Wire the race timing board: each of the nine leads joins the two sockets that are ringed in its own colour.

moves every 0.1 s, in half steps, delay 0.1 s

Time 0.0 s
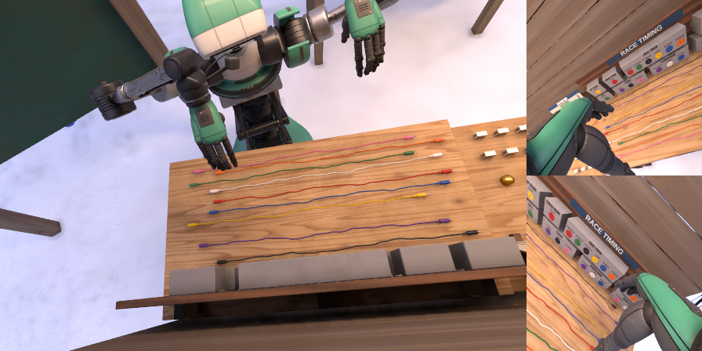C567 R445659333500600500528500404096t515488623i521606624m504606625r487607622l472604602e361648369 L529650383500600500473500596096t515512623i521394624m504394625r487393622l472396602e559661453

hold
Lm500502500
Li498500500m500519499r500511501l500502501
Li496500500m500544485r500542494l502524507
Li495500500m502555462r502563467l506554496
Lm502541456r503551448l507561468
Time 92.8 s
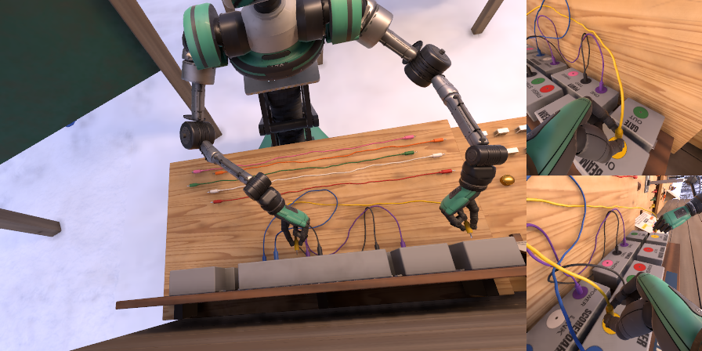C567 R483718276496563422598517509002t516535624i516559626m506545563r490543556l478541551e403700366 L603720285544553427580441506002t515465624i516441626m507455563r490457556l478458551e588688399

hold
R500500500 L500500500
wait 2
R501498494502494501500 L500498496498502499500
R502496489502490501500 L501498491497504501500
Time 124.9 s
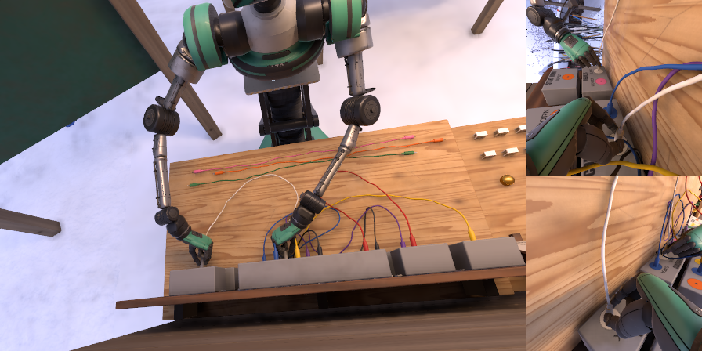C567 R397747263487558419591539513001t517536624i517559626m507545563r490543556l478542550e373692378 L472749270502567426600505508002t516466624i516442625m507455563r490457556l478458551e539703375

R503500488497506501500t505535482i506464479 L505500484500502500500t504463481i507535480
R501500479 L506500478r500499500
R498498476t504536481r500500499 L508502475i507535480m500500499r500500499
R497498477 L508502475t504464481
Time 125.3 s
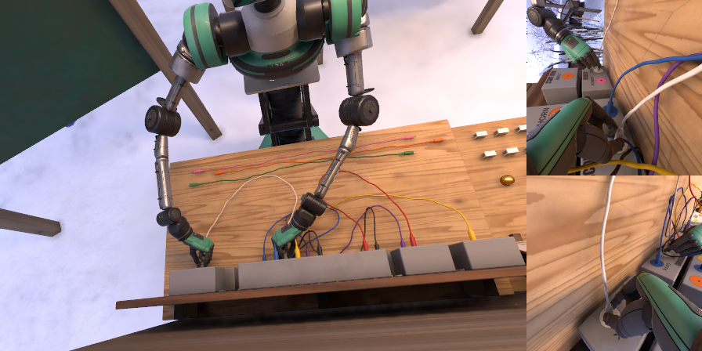C567 R397747262485557419591539511000t519536624i516558625m507545563r490543557l478542551e374692377 L473749268501567426600505506000t517464624i517443625m507455564r490457556l478458551e537702374

R496500479 L508502475
R497500477 L508504475
R494500478 L508504475
R495500481
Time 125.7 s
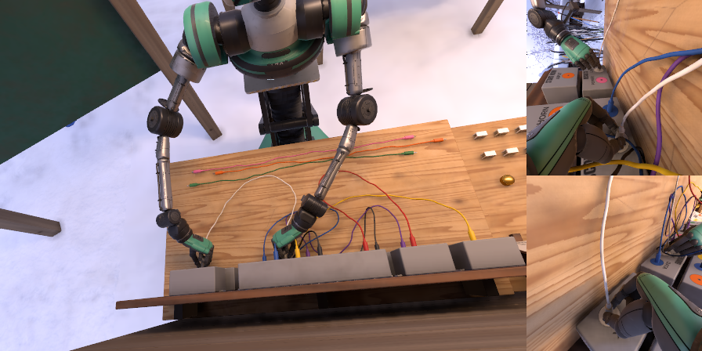C567 R398746260485557419591539511000t519537624i516558625m507545563r490543556l478542551e376692375 L473749268501567426600505506000t519464624i517443625m507455563r490457556l478458551e536700373

Rt501534482
hold
hold
R495500492e491494504 L504504489500502500500
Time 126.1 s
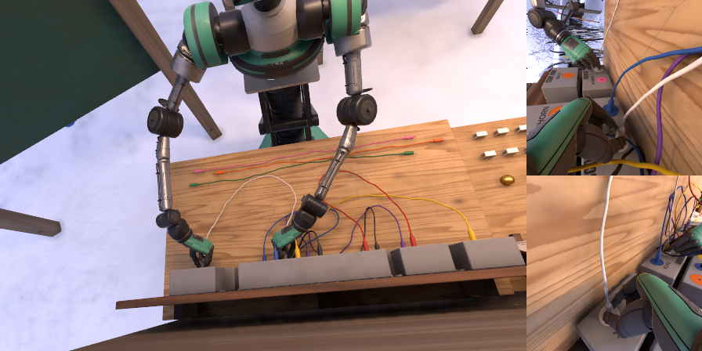C567 R398746260485557419591539511000t519537624i516558625m507545563r490543556l478542551e377692374 L473749267501567426600505506000t520464624i517443625m507455563r490457556l478458551e535700372

R499500502t500533483i507466480e481494512 L502502497502508501500t500465482
R499500502 L504502493t500466483i506534481
R499500502t501533484i507467481 L506502485
L507502481
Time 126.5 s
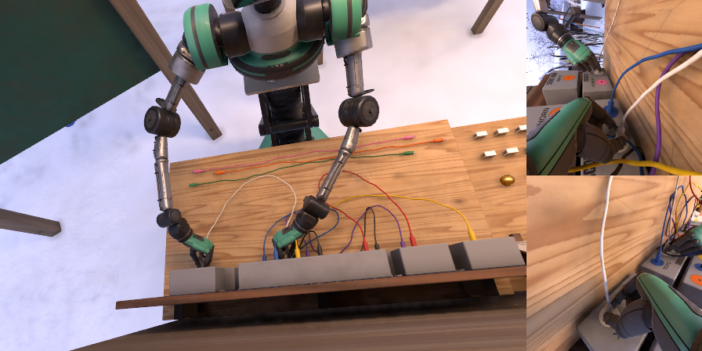C567 R398746261485557419591540510000t518536624i516558625m507545563r490543556l478542551e374691376 L473749268497568427600506502000t520464624i516443625m507455563r490457556l478458551e537701373

L509502477
L510502476t499467483i506533482
Rt501532484i507468482 L510504476
hold
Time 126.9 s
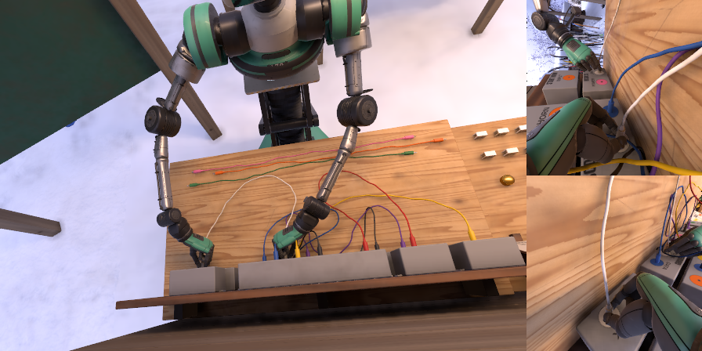C567 R398746261485556419591540510000t518536624i516558625m507545563r490543556l478542551e375691376 L473749267497568427600506502000t521464624i517443625m507455563r490457556l478458551e536700372

hold
L504502489t499468485i506532483
L502502501499498497500t497476490i504524489m500500502r500501502l500501501
L499504509493498491500t495494498i501506497m500501504r500501503l501501503
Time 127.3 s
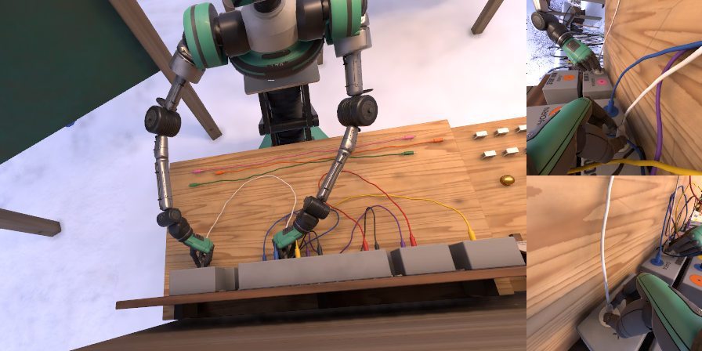C567 R398746261485556419591539510000t518536624i516558625m507545563r490543556l478542551e375691376 L473749267498568427600506502000t522464624i516443625m507455563r490457556l478458551e536700372

L499508513485498486500t494506500i499494500m500501509r500502508l501502507
L496510519479498480500t495508500i499492500m500501506r500501506
L492508521475500476500t496509501i499493501r500501505l500501505
L493506519473500475500t498505501m499500502r500500504l500501504
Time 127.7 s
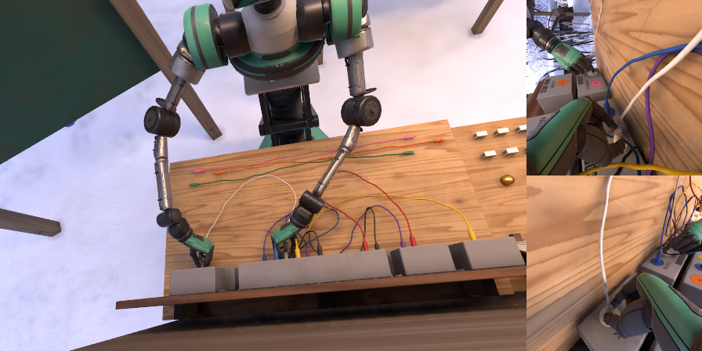C567 R398747261484557419591540510000t517536624i516558625m507545563r490543556l478542551e374691376 L473750270505559420600495503009t516470624i515436625m507456570r490459563l479460558e539703375

L494506518473498475500t499501500i499499500
L494506518473498475500t500499500i500501500m500500502l501500502
Rt500532484 L496506519476498478500m500500502
L498504511483498485500i500501500m500500502l500500499
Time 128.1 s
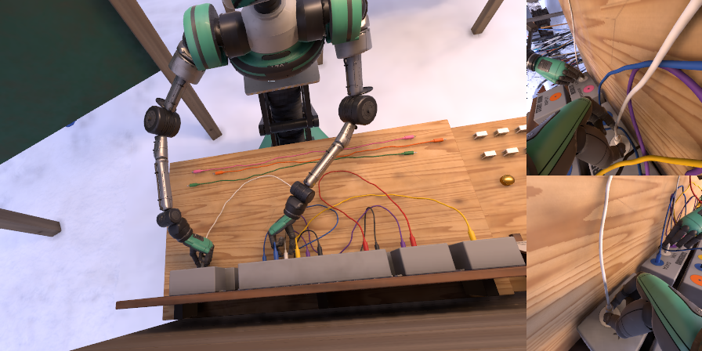C567 R398747261485557419591540510000t517536624i516558625m507545563r490543556l478542551e374691376 L472750273515541410597478506012t515472624i515434626m506457572r490459566l479461561e538709380

L500500504l500500499
hold
hold
L502498501t500497500i500504500
L502496501t500495500i500506500
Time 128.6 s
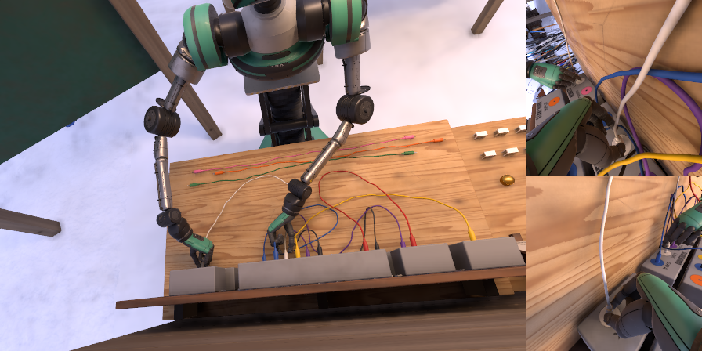C567 R397747261484557419591540510000t517536624i516558625m507545563r490543556l478542551e374691376 L472750274517536408596474508012t515472624i515435626m506457574r490459567l479461560e537712384

Lt500495500
L500496500t500495500i501506500
Lt500495500i501506500
Lt500495500i501506500
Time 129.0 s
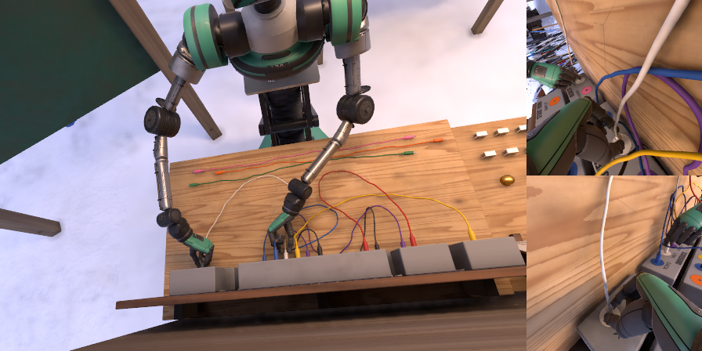C567 R397747261484557419591540510000t517536624i516558625m507545563r490543556l478542551e374691376 L472750274517536408596474508003t515467625i516441626m506457574r490459567l479461560e537712384

L500500500t500495500i500501500
L501500498t501496499i501506498r500500499l500500499
Lt501491497i502511496m500500498r500500498l500500498
Lm500500497r500500497l501500497
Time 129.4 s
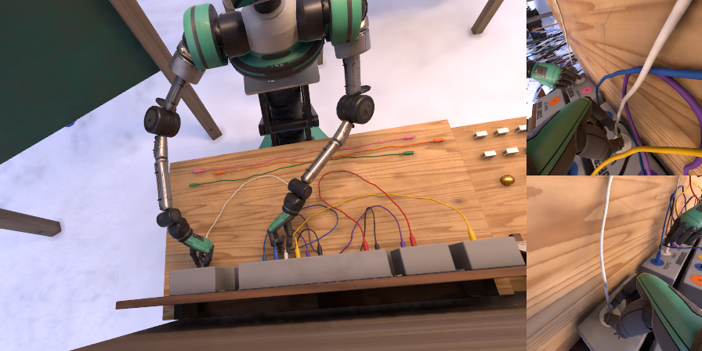C567 R397747261484557419591540510000t517536624i516558625m507545563r490543556l478542551e374691376 L472750274517536408596474508000t515464625i516443626m506457574r490459567l479461560e537712384

Lm500500497r500500497
Li501510497m500500497r500500497l501500497
Lt500493498i500509498m500500497r500500497
L498498499503498499500m500500497r500500497l500500498
L498496496504494500500t501491498i502510497m500500497l500499498
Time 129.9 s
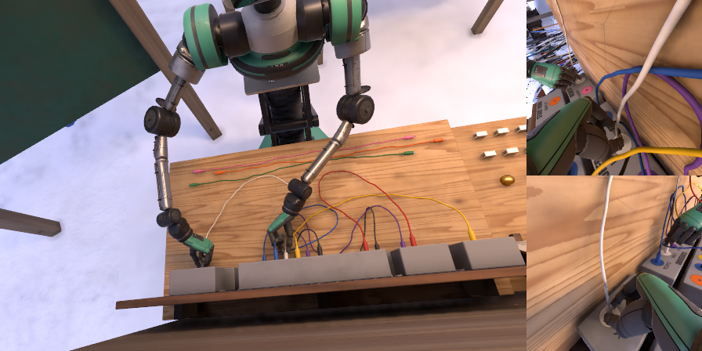C567 R397747261484557419591540510000t517536624i516558625m507545563r490543556l478542551e374691376 L472750274517536408596474508000t515463625i516445626m506456570r490460562l479461556e537712383

L500494488t501490497i502511496m500500497r500499498
L507496481t501490497i502510497m500499498
Rt500532484 L509496477l500499499
L508496475m500500501
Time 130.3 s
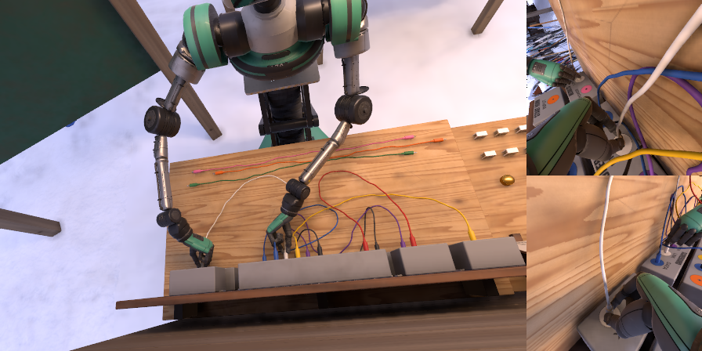C567 R397747261485557419591539510000t517536624i516558625m507545563r490543556l478542551e374691376 L472750274519539410596474509000t516464625i517446626m506456566r490459559l479460554e535712383

L506498478l500500501
L508498479r500500501
L510498480m500500501
hold
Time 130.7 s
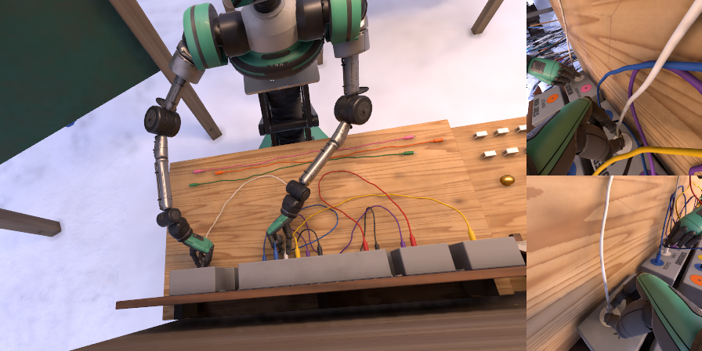C567 R397747261485557419591539510000t516536624i516558625m507545563r490543556l478542551e374691376 L472750272519539410596474509000t516464625i517446626m506456567r490459559l478459554e535711382

hold
Rt499529486i506470484 L508498486
R499500502t498524490i505474488l501500499 L505498491
Rt497520492i504478490 L501500498
Rt498518493i504480491 L501500503
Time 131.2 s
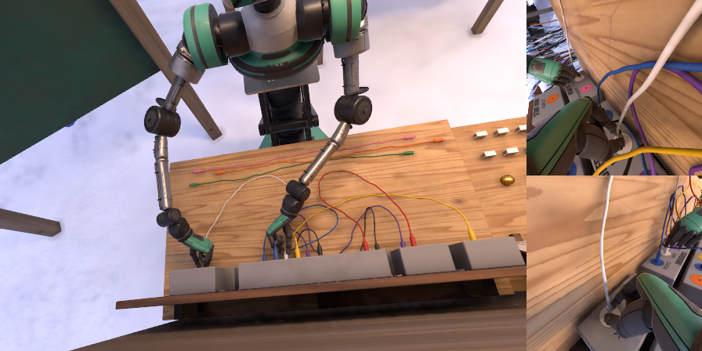C567 R397747261484557419591539510000t516536624i516558625m507545563r490543556l478542551e374691376 L472749273519539410596474509000t516464625i517447626m506456567r490459560l478460555e535711382

R499498502t498516494i503481492 L501500503500500500500
Rt498514495i500483493 Lt500488497i501511496
R501500503t499512496i499484494 L499498502m500500498r499499498l500500499
Rt501512496 Lt500491497i501508497l500499498
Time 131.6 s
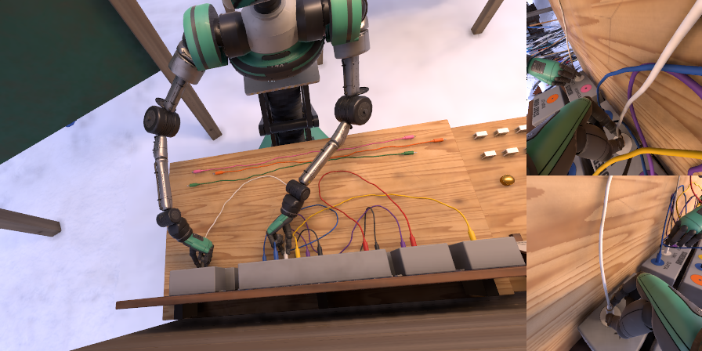C567 R397747261484557419591540510000t514537624i518559626m507545563r490543556l478542550e374691377 L472750273519539410596474510000t515464625i517446626m506456567r490459560l478460555e535711382

Rt502511496
Rt501507498i501489496
R502496501t501504499i500493498l500500501 Ll501500500
Ri501493498m500500501r500500501 L496498502
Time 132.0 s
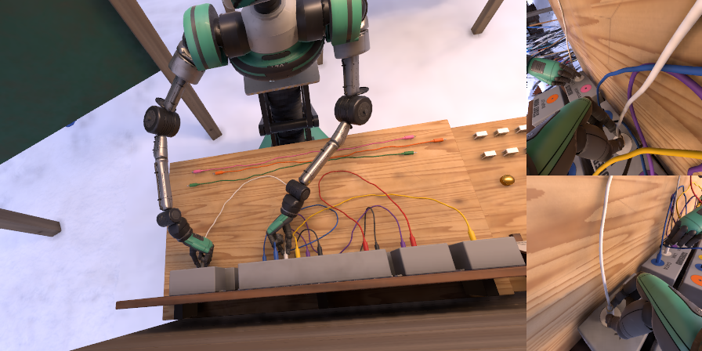C567 R397747261484557419591540510001t513536624i516559625m507545563r490543556l478542550e374691377 L472750273519539410596474510000t515464625i516446626m506456566r490458558l478459553e535711382

R502496501m500500502r500499502l500499502
Rt501505499 Lt500489497i501509497
Rm500500502 Lt501488497i502510497
R501498503r500500501l501500501 Lt501487496i502512496m500499499r500499499l500500499
Rt500503499i500497499 Lt501489497i502509497r500500499
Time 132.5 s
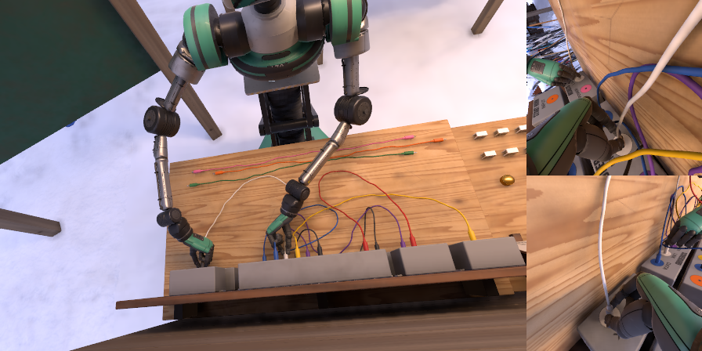C567 R398747261484557419591540510002t515535625i516559626m507545565r490542558l478541552e374691377 L471750273519539410596474510000t515465625i517447626m506456566r490458558l478459553e535711382

R500498500t499500500i500501500m500500499r500500499l500500499 L499498502t500497498i499500499m500500503r500500502l501501502
Rt500499500r500500499l499500499 Lt500506499i499489500m500500506r500502507l500501503
Rt500498500i500502500 Lt500509499i498485499m500500506r500501505l501502506
R501500503t500498500i500502500 L499500502t500510500i499486500m500499504
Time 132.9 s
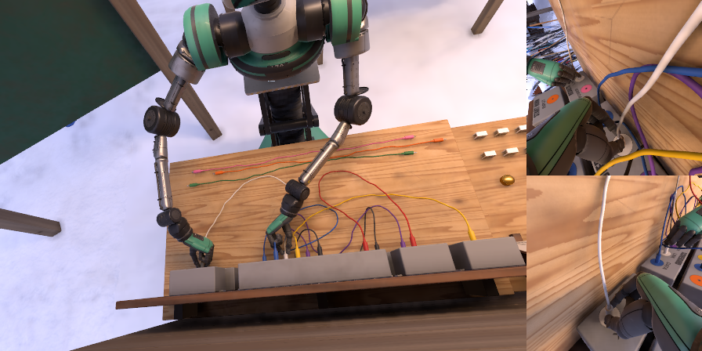C567 R398746261484557419591540510004t514534625i516561626m507545564r490542557l478541552e374691377 L471749273519538410596474510004t515467624i516442626m506456569r490459562l478460555e535711382

Rt500497500i500503500 Lt500506500i499493500m500500502r500500502l501501504
R498498511t500495500i499504500m500500502r500500502l501500501 L499498513t500501500m500500502r500500502
R496494526t500495500i499504500m500499505r500499504l501500503 L497492536r500500502l500500501
R495490544499504497500m500500504l500500503 L495480560500496500500m500501501
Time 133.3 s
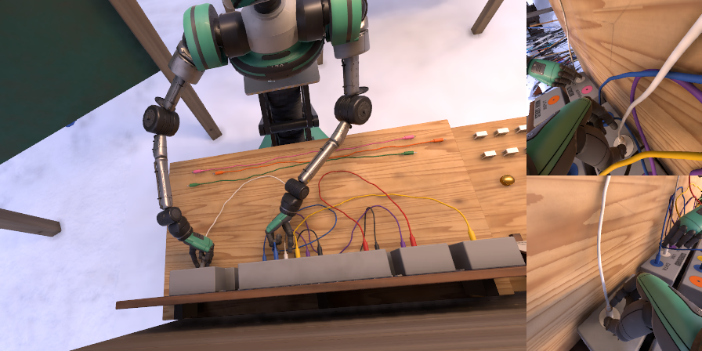C567 R398746262484557419591540510008t514531625i516564626m507544565r490542558l478541552e373691377 L471749274519538410596474509016t515475624i515433625m506455572r490459565l479461559e535712383

R498488557496514495500t501498500m499500504l500500503 L493460575499490502500t500499500i500501500m500501501r500501501
R499486564494522494500m499501504r500500502l501498503 L491436578500484504500
R498484566493526491500l501498503 L493418575499478506500
R497482563492528490500m500500502r500500502l501499503 L505414570499474506500e491522539
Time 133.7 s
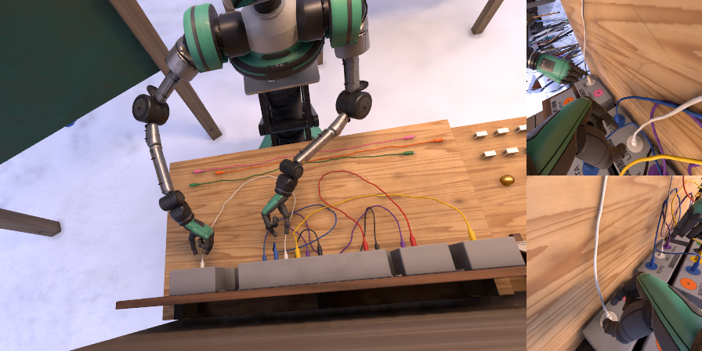C567 R396744274477555420593537499013t515527625i515567626m506544571r490541562l478540557e363688388 L470740290525539411596476517014t515473624i515433626m506456574r490460566l479461560e538719393

R499482560492528490500m500500502r500500502 L522422572500470507500
R500484558490528489500 L545438573500468507500
R499488556490528489500r500500502l500500501 L566458572499468509500
R498490555490528489500m500499501 L582474570499468509500
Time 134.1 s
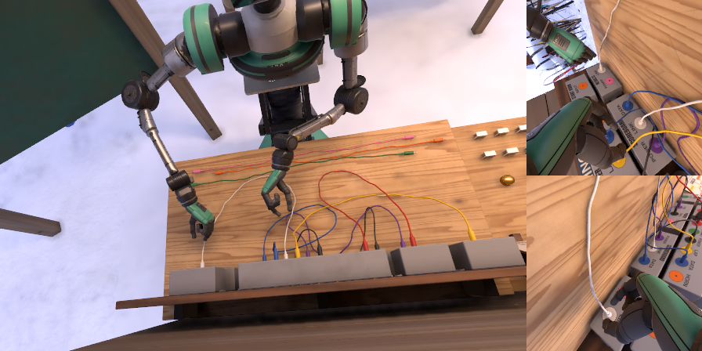C567 R396740285467552422593531481013t515527625i515567626m506544573r490541564l479539559e355683399 L474726303538540417592480533014t515473624i515433626m506456574r490460566l479461560e537723402

R496492554490528489500r500499501 L588486567500466507500
R495496551489528491500r500499501 L592494564500466507500
R494498550491528492500 L594500561500464507500
R494498550491528492500 L595504559500464507500
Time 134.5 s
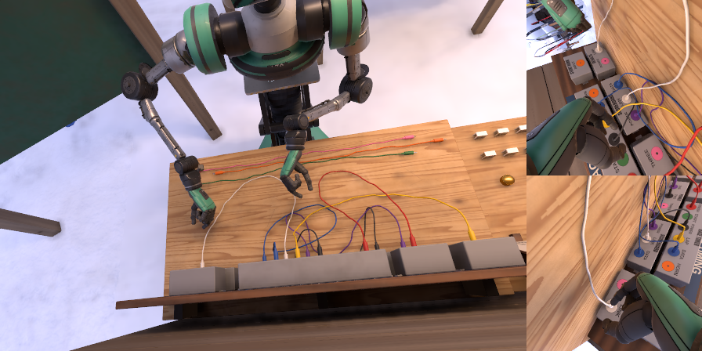C567 R394739298454550426589521459013t515527625i515567626m506543574r490540566l479539560e352683409 L495722319555543428582487555014t515473624i515433626m506456574r490460566l479461560e543727415

R494498550491530492500 L596506557499464509500
R494502550492530493500 L597508556499462509500
R494502550494530494500 L600510551499460509500
R492500549494530494500 L600512543499460509500
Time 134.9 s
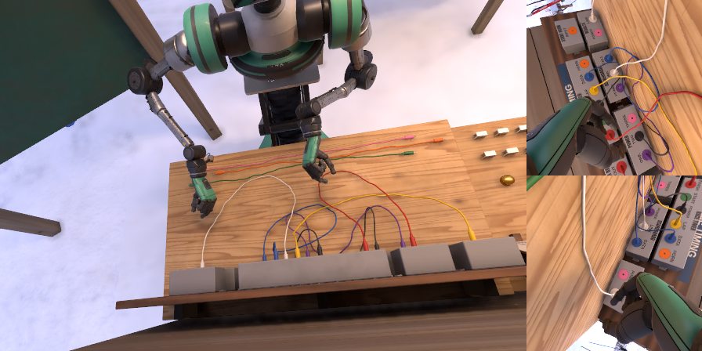C567 R392739307444549433581514443013t515527625i515567626m506543574r490540566l479539560e353687419 L512723330567546441569491572014t515473624i515433626m506456574r490460566l479461560e549728430

R492500549494530494500 L601514534500460507500
R493502547496532495500 L600516527500460507500
R493502547499532495500 L606518521499460509500
R493502547499530495500 L609518521499462509500
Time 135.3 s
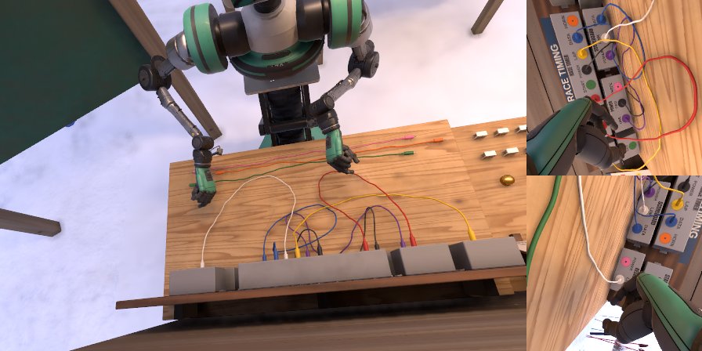C567 R390739318433549445567509426013t515527625i515567626m506543574r490540566l479539560e357695429 L533725338577550461548495588014t515473624i515433626m506456574r490460566l479461560e553726441

R490502548499530495500 L610518522499464509500
R490504548500530493500 L609518523499466509500
R490504548500530493500 L609518528500470507500
R490506548500530493500e523520528 L607520536500472507500
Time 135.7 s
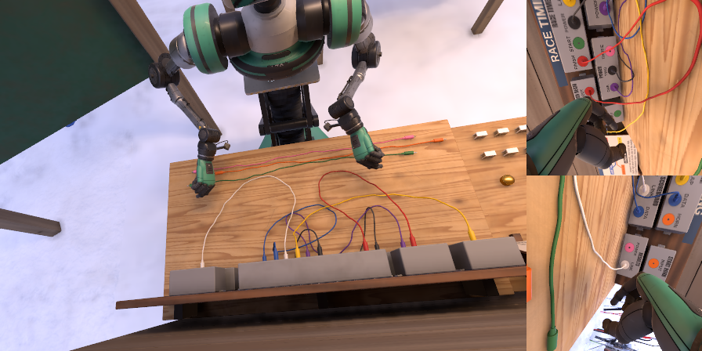C567 R388740330424553462548505412013t515527625i515567626m506543574r490540566l479539560e362700436 L558730344581556483522499598014t515473624i515433626m506456574r490460566l479461560e556723448

R488506547500530493500 L604522544500474507500
R488508547501530491500 L598524554500476504500
R487510546501530491500 L591526562500478504500
R487514548500530493500 L576534571500480504500
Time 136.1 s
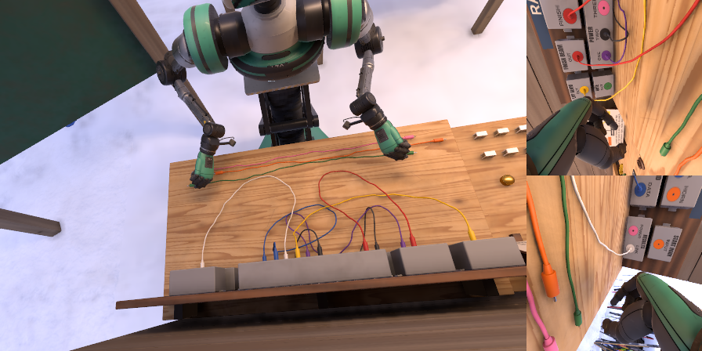C567 R385742340422558479528503404013t515527625i515567626m506543574r490540566l479539560e367704443 L579734354580559497504500600014t515473624i515433626m506456574r490460566l479461560e559719459

R488520551499528495500 L558542579500480504500
R491524550499522495500 L534546579501484503500
R492524544498514496500 L515546569500490500500
R495522536498508499500 L505542550500496500500
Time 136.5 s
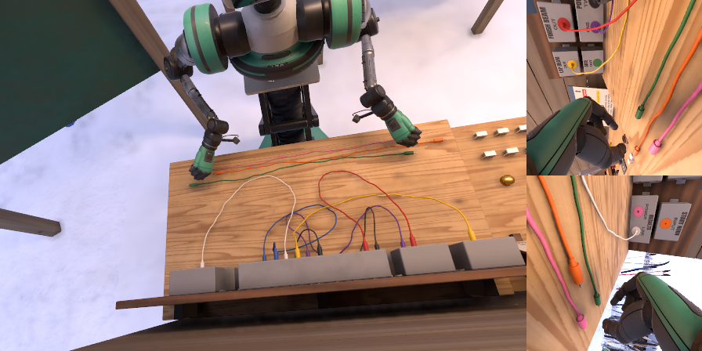C567 R383746351422562492511501401013t515527625i515567626m506543574r490540566l479539560e373706450 L590743370578562506493500600014t515473624i515433626m506456574r490460566l479461560e555711473

R495520527 L507538532500498500500e487480525
R497514517500502500500 L507528516
L504514505
hold
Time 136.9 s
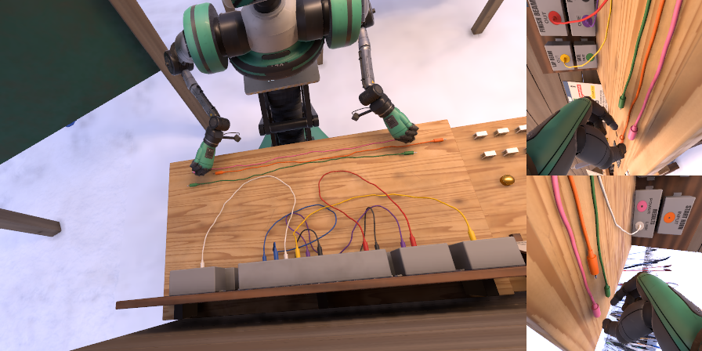C567 R382750356422562493508500400013t515527625i515567626m506543574r490540566l479539560e374704455 L591749376578562507492500600014t515473624i515433626m506456574r490460566l479461560e552707480

hold
L500500500
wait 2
L501500498
R499500497
L501500498
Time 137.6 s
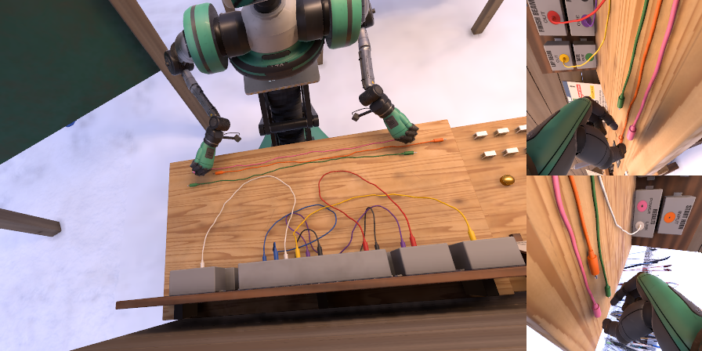C567 R382750356422562493508500400013t515527625i515567626m506543574r490540566l479539560e374704455 L591750376578562507491500600014t515473624i515433626m506456574r490460566l479461560e552707480

hold
hold
R496508500t500502500i500498500 L503508499t500498500i500502500
R493516500500498500500 L503518499t500496499i500505499
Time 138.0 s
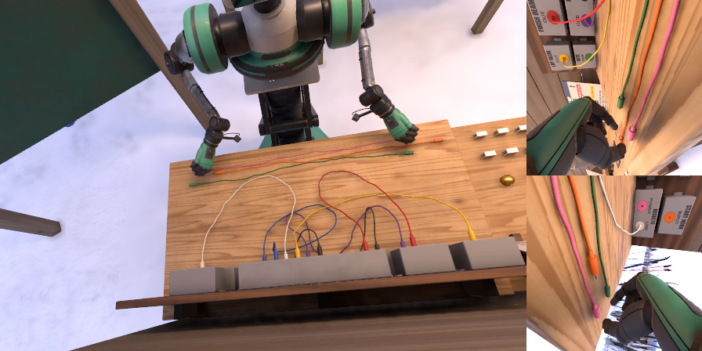C567 R382750356422562493508500400013t515527625i515567626m506543574r490540566l479539560e374704455 L591750376578562507491500600014t515473624i515433626m506456574r490460566l479461560e552707480

R492522502 L502524501t500499500i500502500
R494524506e496496500 L499524502t500496499i500505499
R499522506 L496520502t500491498i501509497m500500497r500500497l500499498
R500518504t500503500i500496500 L497518501t500500501i500502500m500500501r500499500l501500500
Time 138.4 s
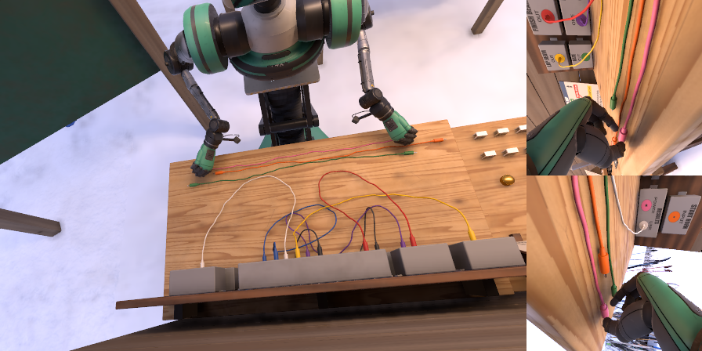C567 R381755357422562493509500400010t515529625i515565626m506543574r490540566l479539560e374704455 L591755376578562507491500600008t515470624i515438625m506456574r490460566l479461559e551708479

R499512502t500505500i500494500 L499512502t500499501i500501501m500500501r500500501l500500501
R500506500t500505500i501493500 Lt501501500i500499500r500500501l500500501
Rt500505500i501493500 L502504501t502493498i501506498m500500498r500500498l500500498
Rt500505500i501492500 Lt502487495i502512495m500500497r500500497
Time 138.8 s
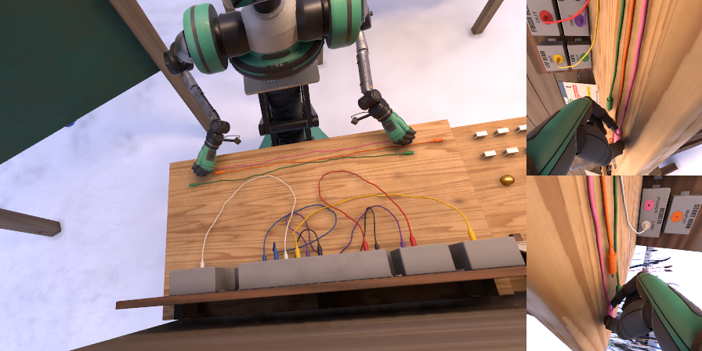C567 R381757357422562493509500400004t515533625i516560626m506543574r490540566l479539560e374704455 L591756376578562507492500600005t514468624i516440625m506456574r490460566l478461560e550709479

Rt500503499i501494498 Lt502487496i502513496m500500497r500500497l501499497
Rt501510496i502488495m500500498r500501498l500500498 Lt502487496i502513495m500500497r500500497l501499497
Rt502517494i503483493m500500497r500500497l501500497 Lm500500497r500500497
R500498500t502518493i503482492m500500497 L501502503i502513495m500500497r500500497l500500498
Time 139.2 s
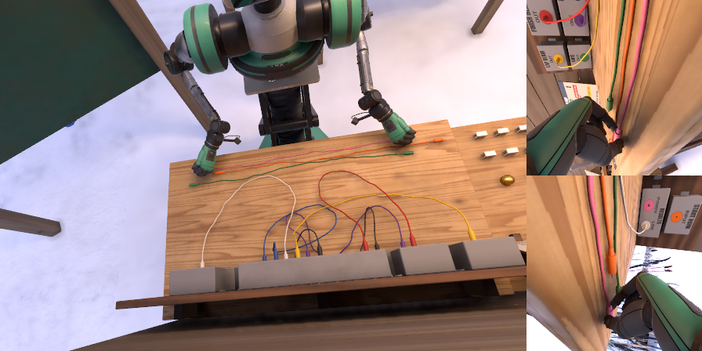C567 R381757357422562493509500400002t515534624i516558626m506543573r490540565l479539559e374704455 L591756376578562506492500600002t515465623i516441624m507456570r490460562l479460556e550709479

R501486498t502518494i503481493m500500497r500500497l501501497 L501490503i502514495m500500497r500500497l500500498
R500472496t502515495i503484494m500500497r500500497 L500476500m500500497l500499498
R504460489t501510498i502490497m500500497l500500498 L499460495m500500497r500499497l500499498
R508456486t501509498i501491497m500500497r499500497l500500498 L496456491
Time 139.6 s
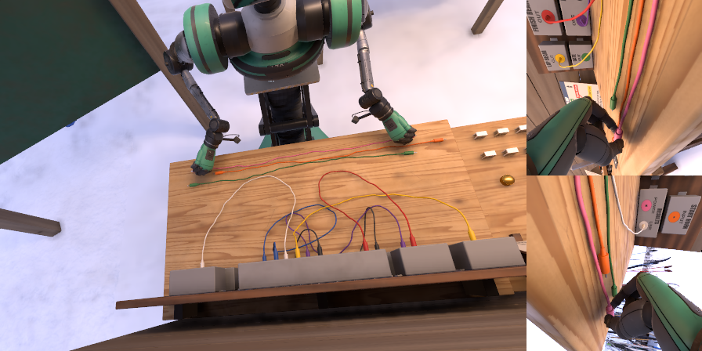C567 R381753356422562493509500400001t515534624i516558626m506544569r491540561l479540555e374703455 L591753376578562507492500600002t515465623i516442624m507456567r490460559l478459553e550708480

R511460493m500500497l500500498 L490460497m500500497l500499498
R511470502i501491497m500500497r500501497l500501498 L489468503501500498500t501492498i501508498r500499499
R507484504m500500497r500501498l500501498 L490482506t500496499i500504499m500499498
Li501504499r500498499
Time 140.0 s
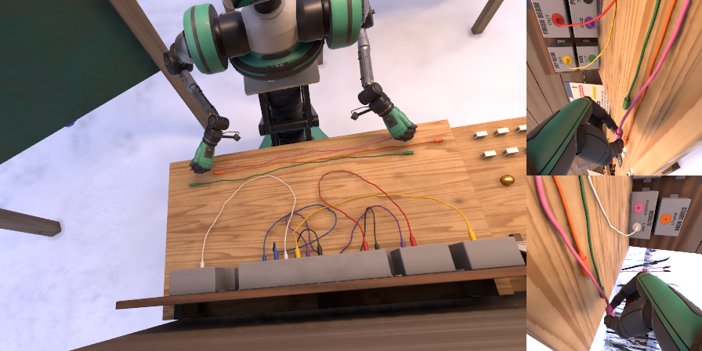C567 R383746355422562493509500400002t515534625i516558626m506544566r490541558l479540553e373704454 L589746376579561507492500600002t515466623i516442625m507456563r490459557l478458551e551708480

hold
R500500500m500501499r500502499 Lt501494499i501506499
R502500497500498500500 L500498496500502500500
R507496481502492501500 L502486478500506500500e523504486
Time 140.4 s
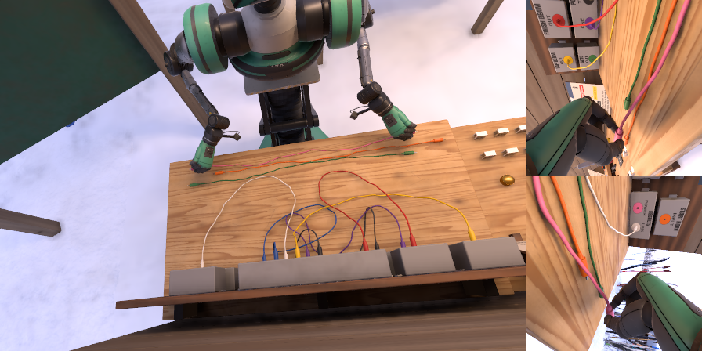C567 R383746355422562493509500400002t515534625i516558626m506544564r490541557l478541552e374704454 L589745376579561507492499600003t515466624i516441625m507455563r490457556l478458551e551708480

R512492461504486505500 L500474453500510500500t501493499i501507498m500500501r499500501l500500501e541512466
R519490444506478506500 L494460431503516499500
R528488438506470506500e474502445 L488452418503522499500
R530490441506466506500t502511497l500501500 L475448413503528499500
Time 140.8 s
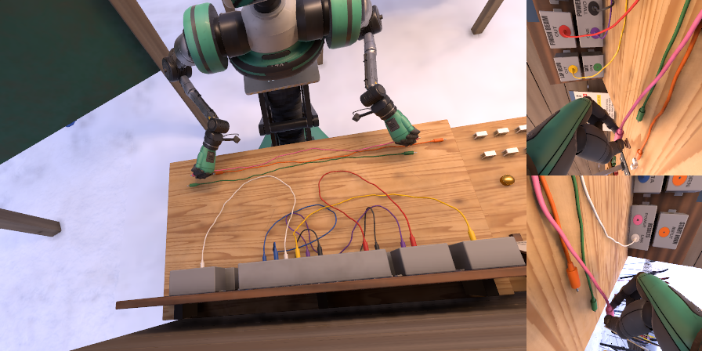C567 R385745348421560487519503402003t515534625i516558626m506545564r490543557l478541552e372706448 L589741367579561502498499600003t515466624i516441625m507455563r490457557l478458552e558710474

R530492446508466507500t502512496i502489496 L460450415504532500500t501492497i501509497
R530494450508466507500t502514495i502487495 L441456423505536499500t501490497i501510497r500500499l501500499
R530496453506466506500t502515495i503485495m500500499r499500499l500500499 L431462428504538500500t501489496i502512496m500500499
R529498452506466506500t502517494i503484494 L426470437504538500500t501487496i502514495
